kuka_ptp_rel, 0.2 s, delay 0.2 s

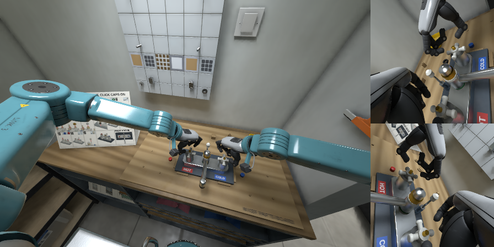R joints 84 40 -95 113 53 -52 40, 471 -74 119, 0 0 -100, 72 69 0, 25, tips 16 19 107, 17 75 108, 6 44 74. L joints 98 39 -112 114 54 -42 49, 471 82 118, 0 0 -100, -72 69 0, 25, tips 17 -19 106, 16 -75 108, 6 -43 74. Torso joints 315. Base. Camera 146 20 577, 72 18 -67, 24 -97 0

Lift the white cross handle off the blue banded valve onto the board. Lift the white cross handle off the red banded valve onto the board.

R: PTP_REL {A1 -1.09, A2 -0.18, A3 -0.27, A4 -0.69, A5 -1.17, A6 0.74, A7 0.09}
R: GRIP(24.6)
L: PTP_REL {A1 -1.29, A2 -0.29, A3 -0.01, A4 -0.68, A5 -1.40, A6 0.27, A7 0.50}
L: GRIP(25.8)
